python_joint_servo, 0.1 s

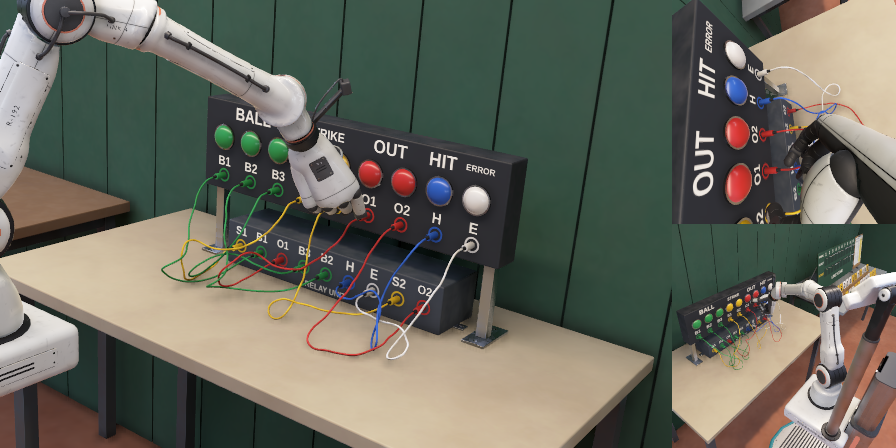R joints 25 17 100 11 32 85, 748 -228 269, 82 37 -43, -9 -67 -74, 37, tips 21 26 166, 22 107 167, 9 62 105, -14 57 94, -30 56 85. Torso joints 523. Base. Camera -699 -1235 755, 78 55 -30, 60 -80 7
arm.servo_j([0.432, 0.292, 1.745, 0.199, 0.556, 1.485])
arm.gripper.move(0.037)
arm.move_thumb(0.021, 0.026, 0.166)
arm.move_index(0.022, 0.107, 0.167)
arm.move_middle(0.009, 0.062, 0.105)
arm.move_ring(-0.014, 0.057, 0.094)
arm.move_little(-0.030, 0.056, 0.085)
torso.move(0.523)
base.move(0.000, 0.000, 0.000)

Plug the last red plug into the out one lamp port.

arm.servo_j([0.462, 0.259, 1.837, 0.544, 0.464, 1.352])
arm.move_index(0.021, 0.108, 0.167)
arm.move_middle(0.009, 0.062, 0.106)
arm.move_little(-0.030, 0.055, 0.084)
